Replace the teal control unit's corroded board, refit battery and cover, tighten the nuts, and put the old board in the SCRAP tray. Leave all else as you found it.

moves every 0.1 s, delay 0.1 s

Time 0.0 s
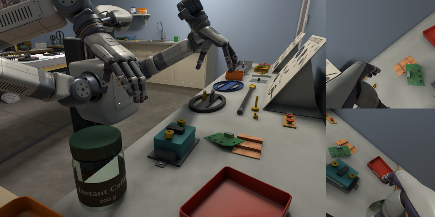C521 R476534371501600500588500452096t515488623i521606624m504606625r487607622l472604602e376514372 L545531432500600500412500548096t515512623i521394624m504394625r487393622l472396602e546513519

hold
R500498500 L500498500
R500494500e500494500 L500494500e500494500
R500488500e500488500 L500488500e500487500
R500482500e500481500 L500481500e500481500
R500477500e500477501 L500476500e500478500
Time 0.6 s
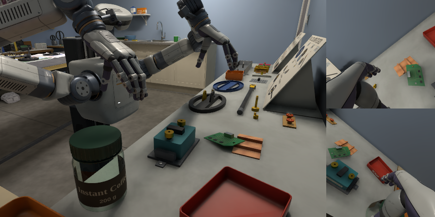C521 R476532371501600500588500452096t515488623i521606624m504606625r487607622l472604602e376512373 L545528432500600500412500548096t515512623i521394624m504394625r487393622l472396602e546510519

R500471500e501473502 L500471500e499474499
R500471500e501474501 L500472500e499474499
R500474500e500476500 L499475500e499476500
R500479500e500478500 L500479500e500478500
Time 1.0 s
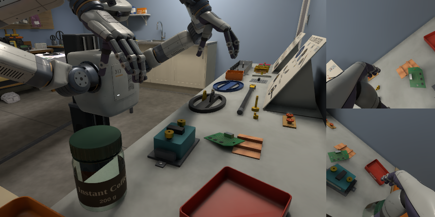C521 R476521371501600500588500452096t515488623i521606624m504606625r487607622l472604602e376502373 L545518432500600500412500548096t515512623i521394624m504394625r487393622l472396602e545501518

R500479500e500478500 L500479500e500478500
R500477500e500477500 L501477500e500477500
R500477500e500478499 L500478500e500477500
R500478500e500478500 L500477500e500477500
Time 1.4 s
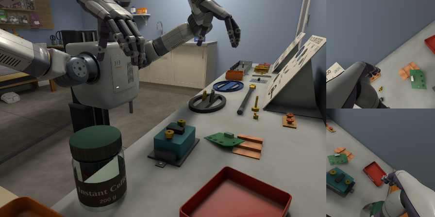C521 R476512371501600500588500452096t515488623i521606624m504606625r487607622l472604602e376493373 L545509432500600500412500548096t515512623i521394624m504394625r487393622l472396602e545492518

R500480500e500479500 L500479500e501479500
R500479500e500478500 L500478500e501478500
R500477500e500477500 L500477500e500477500
R500477500e500477500 L500477500e500477500
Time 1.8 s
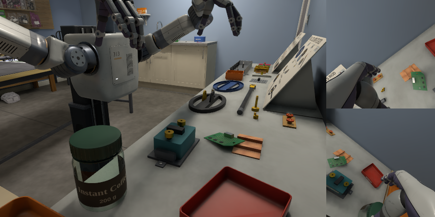C521 R476504371501600500588500452096t515488623i521606624m504606625r487607622l472604602e376484373 L545500432500600500412500548096t515512623i521394624m504394625r487393622l472396602e545483518

R500476500e500477500 L500477500e500477500
R500477500e500477500 L500478500e500477500
R500478500e500477500 L500478500e500477501
R500480500e500479499 L500480500e501479501
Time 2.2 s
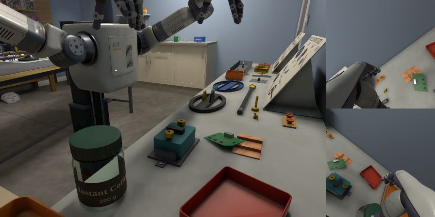C521 R476495371501600500588500452096t515488623i521606624m504606625r487607622l472604602e376475373 L545491432500600500412500548096t515512623i521394624m504394625r487393622l472396602e545474518

R500484500e499482498 L500484500e502481501
R500490500e500488498 L500490500e502487501
hold
hold
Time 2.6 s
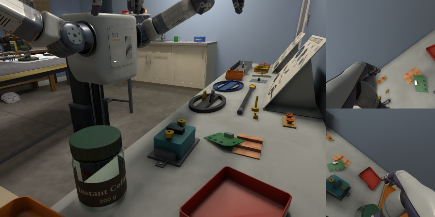C521 R475488371501600500588500452096t515488623i521606624m504606625r487607622l472604602e376468372 L545485432500600500412500548096t515512623i521394624m504394625r487393622l472396602e546467519

hold
L500499500
hold
hold
Ri499500500m500496500
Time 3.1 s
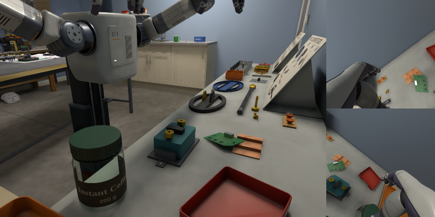C521 R476488371501600500588500452096t515488623i521606624m504606625r487607622l472604602e376468372 L545485432500600500412500548096t515512623i521394624m504394625r487393622l472396602e546467519

Ri497500500m500476497r500484501l500495502
Ri496500500m501450480r500456492l502471507
Ri495500500m502447456r502439465l506443491
Rm502468458r503455448l507443463
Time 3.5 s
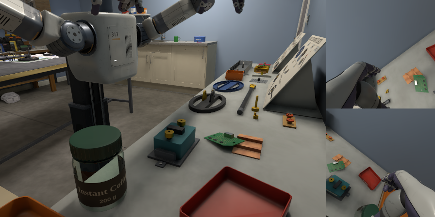C521 R476488371501600500588500452082t515488623i518605624m505564612r487572618l473583609e376468372 L545485432500600500412500548096t515512623i521394624m504394625r487393622l472396602e546467519

Rm501489476l504470455
Rl500494469
Rm500499495l500500491
Rr500501496l501500496
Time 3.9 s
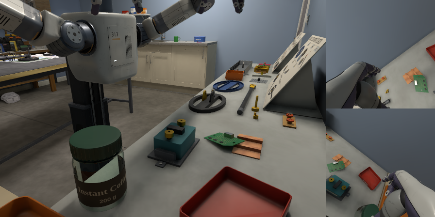C521 R475488371501600500588500452071t515488623i515605624m506543578r490540570l478539562e376468372 L545485432500600500412500548096t515512623i521394624m504394625r487393622l472396602e546466519

hold
Rr500500498
Rr500500499
hold
Li499500500m500505500r500501500
Li497500500m500529496r500518501l500505503
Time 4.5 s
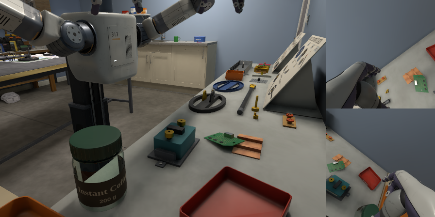C521 R476488371501600500588500452072t515488623i515605624m506544575r490540566l479539560e376468372 L545485432500600500412500548096t515512623i521394624m504394625r487393622l472396602e546466519

Li496500500m501553477r501547490l503533506
Li496500500m502551460r502561461l507560489
Li497500500m502529457r502542450l507555459
Lm501509473r501515459l502527455
